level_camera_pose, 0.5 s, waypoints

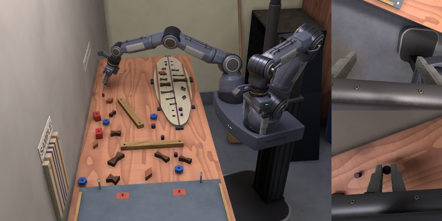R -369 1014 1891, -43 90 9, 19 0 98, 14. L 304 771 1102, 0 100 0, -33 0 95, 110. Base. Camera 1080, -1 54 84, 100 2 0
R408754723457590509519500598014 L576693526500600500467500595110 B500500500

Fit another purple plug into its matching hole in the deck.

R446749756460590517538500592007
